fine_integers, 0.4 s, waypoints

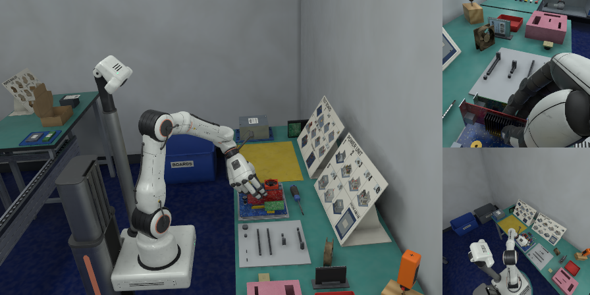R 481 236 89, 51 -2 -86, 0 -100 2, 9, tips 22 50 176, 33 80 178, 10 80 178, -14 60 80, -31 60 72. Base. Camera 431 -1175 1048, -6 89 -46, 100 3 -9
48102,23603,8934,30099,118,8213,856,2179,5012,17615,3313,7996,17776,967,8001,17765,-1417,5993,7954,-3124,5994,7245,0,0,0

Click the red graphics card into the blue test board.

48099,23588,8285,30060,119,8238,0,2579,8112,16415,3113,6496,17276,806,6466,17038,-1435,6026,7917,-3071,5990,7245,2,-18,1
